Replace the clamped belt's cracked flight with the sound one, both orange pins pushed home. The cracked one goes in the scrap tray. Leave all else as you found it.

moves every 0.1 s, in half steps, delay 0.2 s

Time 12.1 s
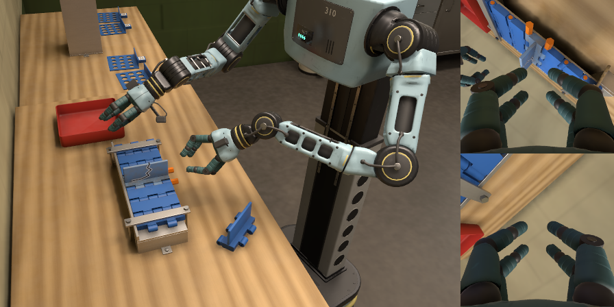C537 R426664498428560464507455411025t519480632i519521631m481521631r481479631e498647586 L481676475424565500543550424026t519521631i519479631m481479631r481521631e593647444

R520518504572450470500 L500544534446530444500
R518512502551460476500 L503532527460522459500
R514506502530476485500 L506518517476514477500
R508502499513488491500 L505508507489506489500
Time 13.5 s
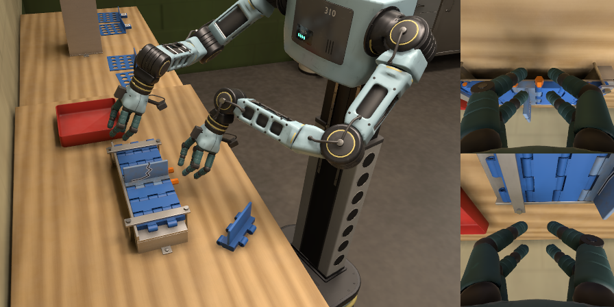C537 R431669499453587482535500406025t519480632i519521631m481521631r481479631e487638577 L481687482453587483535500406026t519521631i519479631m481479631r481521631e571641450

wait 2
L496508496
L489520491
L481536486
L478544483
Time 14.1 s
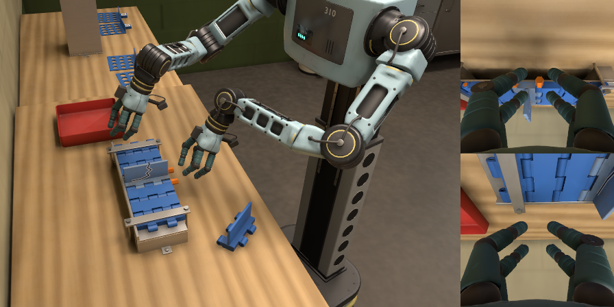C537 R431669499453587482535500406025t519480632i519521631m481521631r481479631e487638577 L480687482453587483535500406026t519521631i519479631m481479631r481521631e571641450

L477544485
L483536488
L491522495
hold
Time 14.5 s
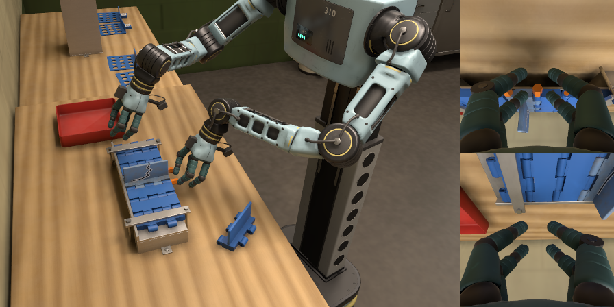C537 R431669499453587482535500406025t519480632i519521631m481521631r481479631e487638577 L476695479454587482535500406026t519521631i519479631m481479631r481521631e569642453

hold
hold
Lt500494500i500506500m500507500r500492500
Lm500513496r500487496
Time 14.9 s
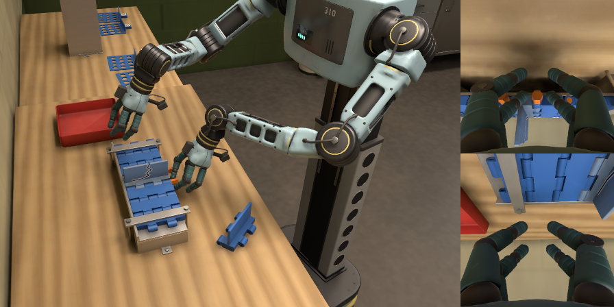C537 R431669499453587482535500406025t519480632i519521631m481521631r481479631e487638577 L475697479453587483535500406026t519521631i519479631m481479631r481521631e569642453

Lm500513496r500487496
Li500502500m500513495r500487495
Lm500512495r500488495
Lm500512495r500488495
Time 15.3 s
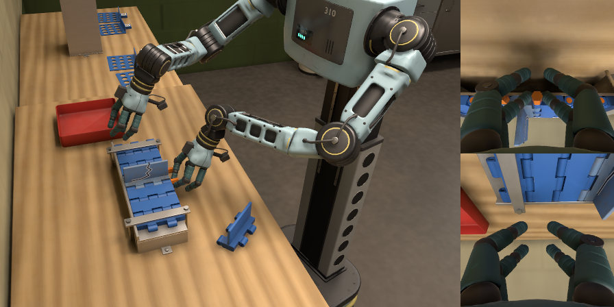C537 R431669499453587482535500406025t519480632i519521631m481521631r481479631e487638577 L475697479453587483535500406015t519515631i519485631m481486630r481513630e569642453

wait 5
L502496500
hold
hold
L517496506
L537496512
L562498521
L579498527
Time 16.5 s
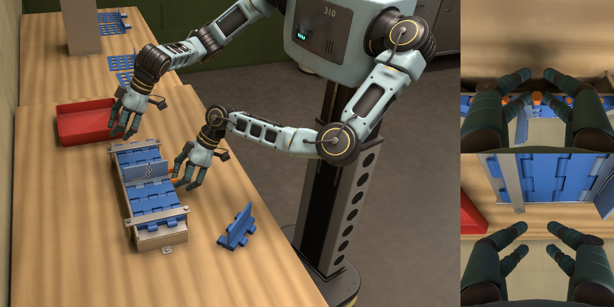C537 R430669499454587482535500406025t519480632i519521631m481521631r481479631e487638578 L477697479454587483535500406014t519515631i519485631m481486630r481513630e570642452

L587498530
L587500530
L574502526
L558504521
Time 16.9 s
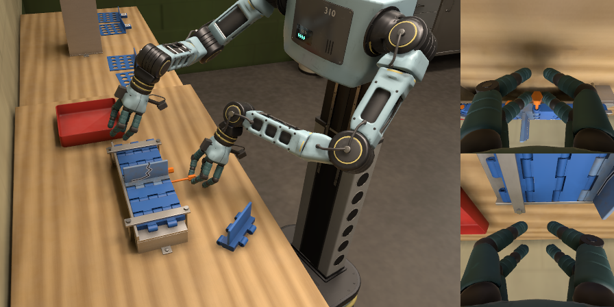C537 R431669499453587482535500406025t519480632i519521631m481521631r481479631e487638578 L490696484453587483535500406014t519515631i519485631m481487630r481513630e579646449

L537504512
hold
hold
hold
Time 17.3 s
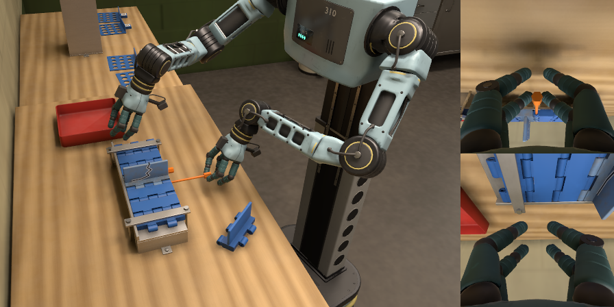C537 R431669499453587482535500406025t519480632i519521631m481521631r481479631e487638577 L498697487453587483535500406014t519515631i519485631m481487630r481513630e583647449

hold
L502500502m500506498r500494498
L502502500m500499500r500500499
L502502500t500502500i500498500m500498500r500502500
L502500500t500505500i500495500m500496500r500504500
L502488500t500505500i500495500m500496500r500504500
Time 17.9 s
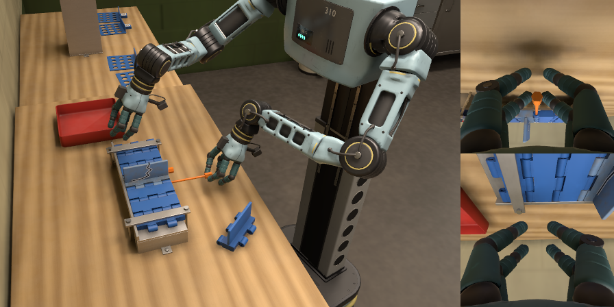C537 R431669499453587482535500406025t519480632i519521631m481521631r481479631e487638577 L498697487453587483535500406015t519515631i519485631m481485630r481514630e583647449

L502472502t500504500i500496500m500497500
L489452507r500503501
L471442511m500498501
L439454521m500498501r500502501
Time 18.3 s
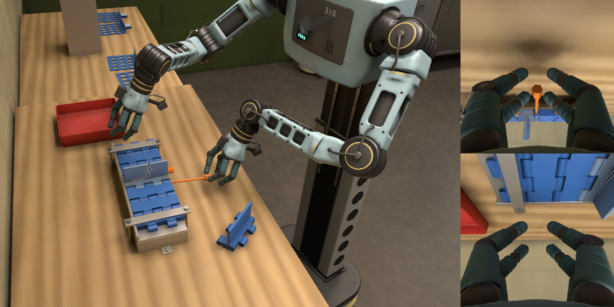C537 R431669499453587482535500406025t519480632i519521631m481521631r481479631e487638577 L497694487453587483535500406025t519521631i519479631m481481630r481518630e583647448

L413476526
L400500527
L405514522500502502500m500499500r500501500
L422526511
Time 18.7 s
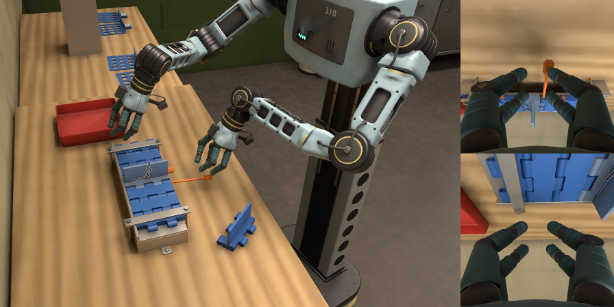C537 R431669499453587483535500406025t519480632i519521631m481521631r481479631e487638577 L487688490454587483535500406026t519521631i519479631m481480631r481520631e571644455

L444534500r500501500
L460536494
L473532491
L485522492
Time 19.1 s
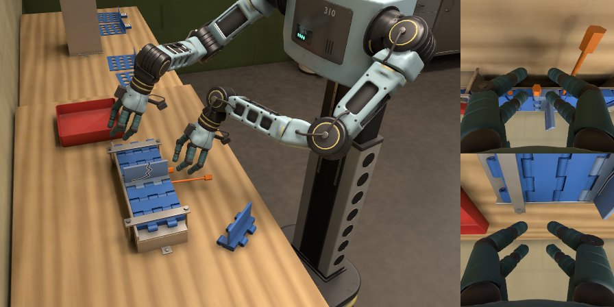C537 R431669500453587482535500406025t519480632i519521631m481521631r481479631e487638577 L473694492453587483534500406026t519521631i519479631m481479631r481521631e564642461

hold
hold
hold
hold
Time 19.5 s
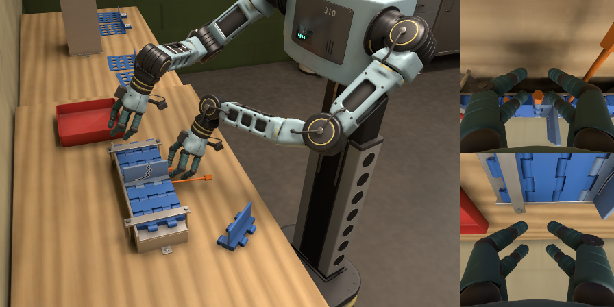C537 R431669499453587482535500406025t519480632i519521631m481521631r481479631e487638577 L471697491453587483534500406026t519521631i519479631m481479631r481521631e563642462

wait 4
Lt500494500i500506500m500509499r500491499
Lm500513496r500487496
Lm500513496r500487496
Lm500512495r500488495
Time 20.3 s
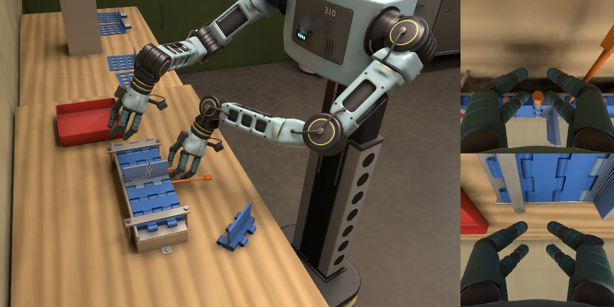C537 R431669499453587482535500406025t519480632i519521631m481521631r481479631e487638577 L471697491453586483534500406018t519517631i519483631m481485630r481515630e563642462

Lm500512495r500488495
Lr500488495
hold
hold
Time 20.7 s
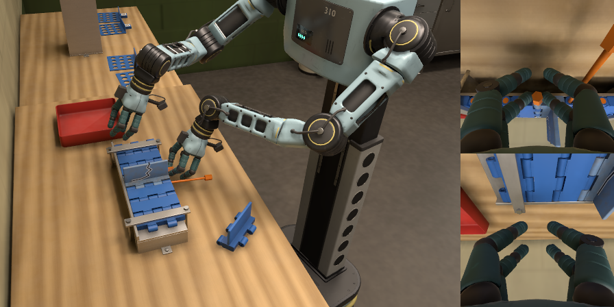C537 R431669499453587482535500406025t519480632i519521631m481521631r481479631e487638577 L471697491453586483534500406014t519515631i519485631m481487629r481513629e563642462

hold
R515498488t500501500i500498500m500498500r500501500 L518498504
R529498473 L535498512
R552498447 L560500521
R572500428502500502500r500501500 L578500527
R588500413 L589498530
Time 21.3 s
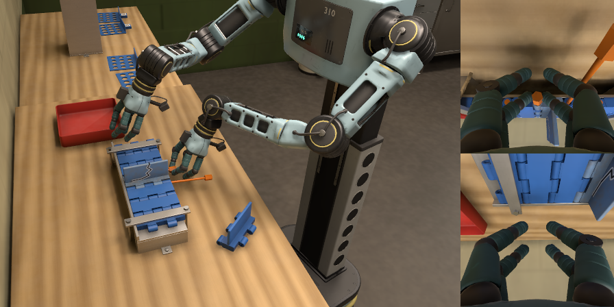C537 R436669494453587482535500406022t519481632i519519631m481519631r481480631e488638575 L477697493453586483534500406014t519515631i519485631m481487629r481513629e566644461

R591504408 L595500533e547520479
R577520420 L595500533
R559542442 L591500532
R536560468 L577500529
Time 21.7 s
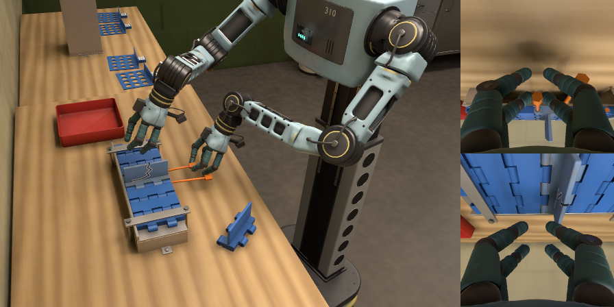C537 R449671480453586483534501406022t519481632i519519631m481519631r481481631e492640563 L492697498452586483534500406014t519515631i519485631m481487629r481513629e574648457

R517566488 L560500525
R506564499 L537500514
R502554500
R502536502
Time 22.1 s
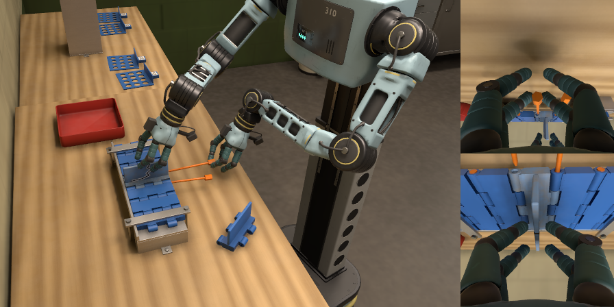C537 R452682477453586483534501406022t519481632i519519631m481519631r481481631e495642560 L501697502452586483534500406014t519515631i519485631m481487629r481513629e580650456

R502518500
hold
hold
hold
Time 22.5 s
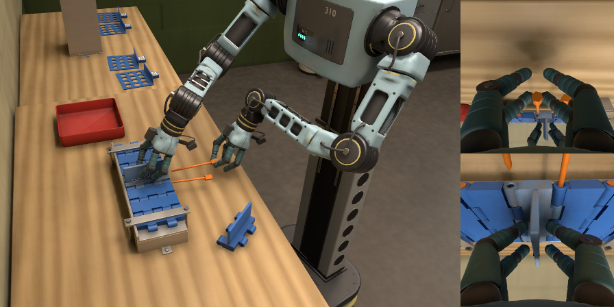C537 R452686477453587483535501406022t519481632i519519631m481519631r481481631e496643560 L502697502453586483534500406014t519515631i519485631m481487629r481513629e580650456

hold
hold
L500498502
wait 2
L502500502
hold
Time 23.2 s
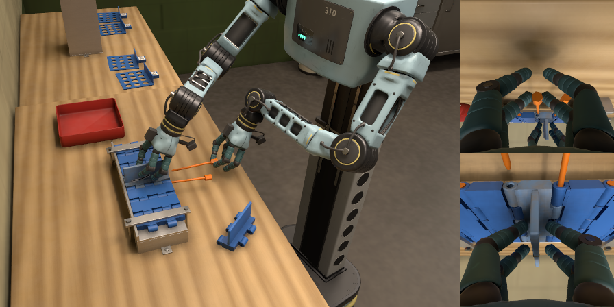C537 R452686477453587483535501406022t519481632i519519631m481519631r481481631e496643560 L501697502453586483534500406014t519515631i519485631m481487629r481513629e580650456

hold
Rt500506500i500495500m500495500r500505500
hold
Rt500506499i500495500m500495500r500505500
Rt500506499i500495500m500495500r500505500
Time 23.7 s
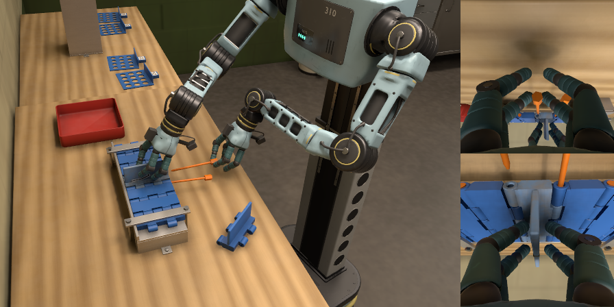C537 R452686477453586483535501406015t519485632i519516631m481516631r481484631e496643560 L501697502453586483534500406014t519515631i519485631m481487629r481513629e580650457

Rt500506500i500495500m500495500r500505500
Ri500495500m500495500r500505500
Rt500499500i500495500m500495500r500505500
Ri500499500m500499500r500505500
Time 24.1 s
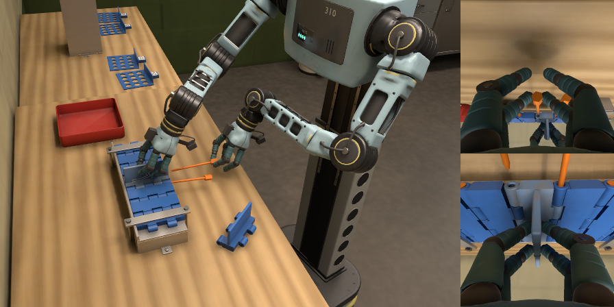C537 R452686477453586483535501406005t519490632i519511631m481511631r481489631e496643560 L501697502453586483534500406014t519515631i519485631m481487629r481513629e580650457

Rt500507497i500492497m500492497r500507497
Rt500517493i500481490m500480490r500519490
Rt500523488i500470480m500469480r500530480
Rt500523487i500467478m500467478r500532478
R504488500i500468478r500531479
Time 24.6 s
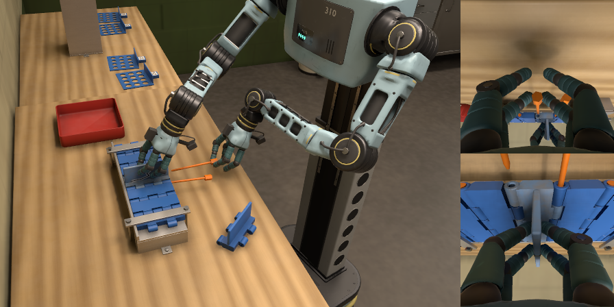C537 R452686477453587483535501406001t519492631i519509631m481509631r481492631e496643561 L501697502453586483534500406014t519515631i519485631m481487629r481513629e580650456

R504472500
R497450508
R488430521
R471430545
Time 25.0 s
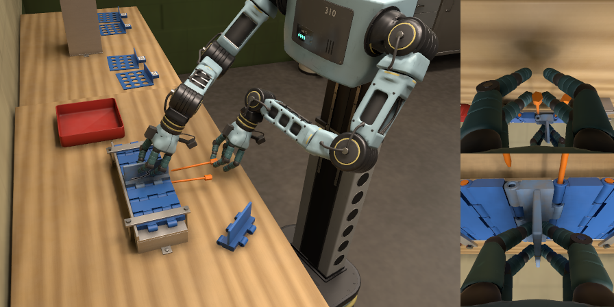C537 R452682477453586483535501406000t519492630i519509631m481509631r481492631e495642561 L501697502453586483534500406014t519515631i519485631m481487629r481513629e580650457

R450452573
R433476595
R424492606
R419496610
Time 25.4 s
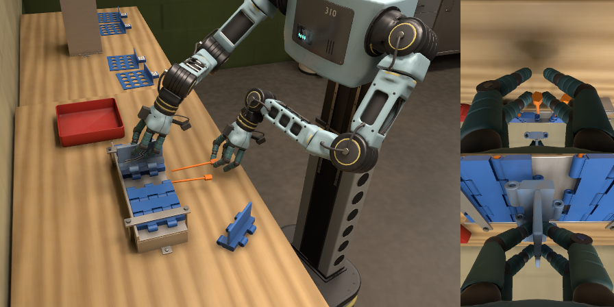C537 R443673489453587483535500406000t519492630i519509631m481509631r481492631e491641569 L501697502453586483534500406014t519515631i519485631m481487629r481513629e580650456

R422498608
R422496608
R424498608
R422496608
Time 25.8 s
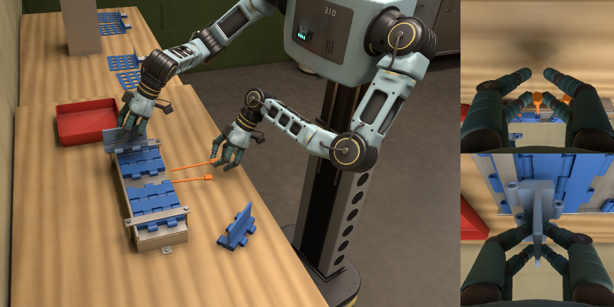C537 R431673505453587483535500406000t519492630i519509631m481509631r481492631e488639584 L501697502453586483534500406014t519515631i519485631m481487629r481513629e580650456

R422498608
R422496608
R424498608
R424496608502498502500
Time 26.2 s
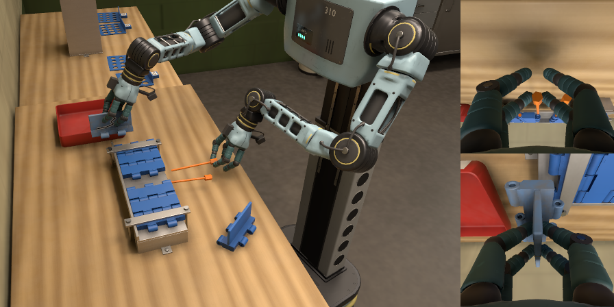C537 R417673524453587483535500406000t519492630i519509631m481509631r481492631e487635595 L501697502453586483534500406014t519515631i519485631m481487629r481513629e580650456

R424496608
R424496608
R424496608
R431508599
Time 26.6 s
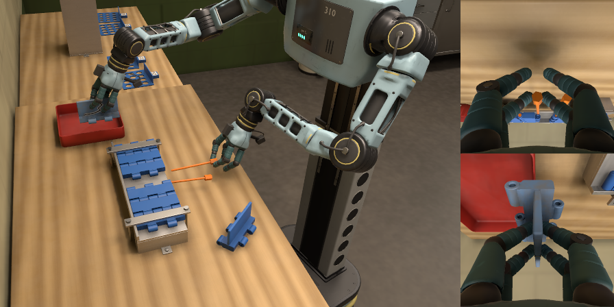C537 R403673542453587483536501407000t519492630i519509631m481509631r481492631e486630603 L501697502453586483534500406014t519515631i519485631m481487629r481513629e580650456

R440528586
R459544560t500521488m500468477
R478550534
R495542511
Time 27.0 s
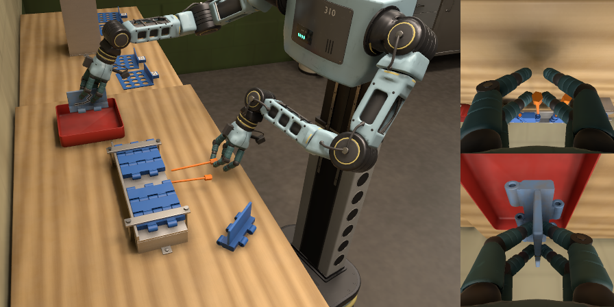C537 R392679558453586483536501407000t519492630i519509631m481509631r481492631e485627605 L501697502453586483534500406014t519515631i519485631m481487629r481513629e580650456

hold
R504508498
hold
hold
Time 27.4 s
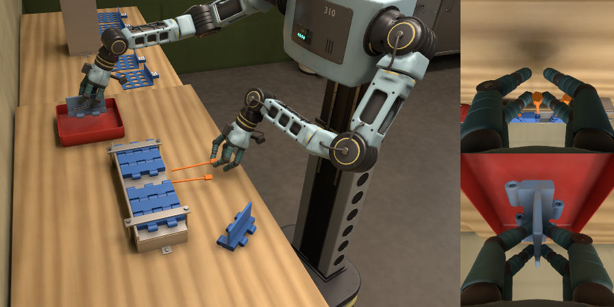C537 R391683559453586483536501407000t519492630i519509631m481509631r481492631e485629603 L501697502453586483534500406014t519515631i519485631m481487629r481513629e580650456

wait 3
R504496498498500500500
hold
hold
R504496498500500500500
